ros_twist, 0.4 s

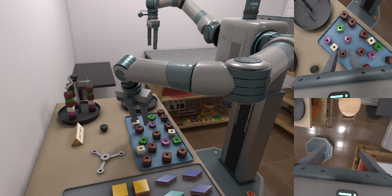R 408 -443 237, 0 0 -100, 0 -100 0, 128. L 632 182 63, -21 -25 -94, -76 65 0, 41. Base. Camera 775 837 496, -23 -87 -44, -97 25 1

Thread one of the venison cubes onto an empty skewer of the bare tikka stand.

right_twist: {linear: {x: 0.000, y: 0.000, z: 0.000}, angular: {x: 0.00, y: 0.00, z: 0.00}}
right_gripper: {position: 0.128}
left_twist: {linear: {x: 0.002, y: 0.003, z: -0.006}, angular: {x: 0.00, y: 0.00, z: 0.00}}
left_gripper: {position: 0.041}
cmd_vel: {linear: {x: 0.000, y: 0.000}, angular: {z: 0.000}}
